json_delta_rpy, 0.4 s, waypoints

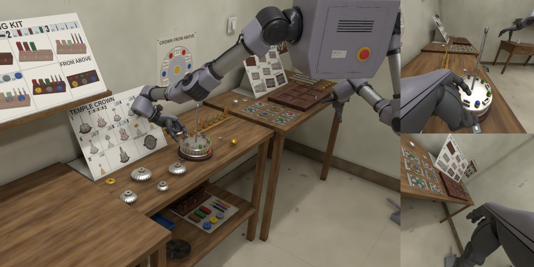R 308 -283 188, 12 -38 -92, 92 -30 25, 96, tips 15 -12 123, 26 105 124, 5 106 125, -16 106 122, -40 102 103. L 321 468 97, -49 -44 -75, -71 70 5, 25, tips 15 -19 125, 23 -73 126, 5 -43 74, -11 -40 66, -27 -38 59. Base. Camera -1170 741 888, 87 -21 -45, -21 -98 5

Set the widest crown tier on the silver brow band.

{"right": {"position": {"x": -0.4, "y": 0.0, "z": -0.2}, "thumb": {"thumb_x": 0.0, "thumb_y": 0.1, "thumb_z": 0.0}}, "left": {"position": {"x": -46.5, "y": 47.8, "z": -7.4}, "rotation": {"roll": 5.4, "pitch": -4.9, "yaw": -28.2}, "grip": 0.29, "thumb": {"thumb_x": 0.0, "thumb_y": 1.7, "thumb_z": 0.0}, "index": {"index_x": 0.1, "index_y": -2.2, "index_z": 0.0}, "middle": {"middle_x": 0.0, "middle_y": 0.0, "middle_z": -0.7}, "ring": {"ring_x": -0.1, "ring_y": 0.0, "ring_z": -0.8}, "little": {"little_x": 0.0, "little_y": 0.0, "little_z": 0.1}}, "base": {"forward": 0.2, "left": -0.1, "turn_left": 0.0}}
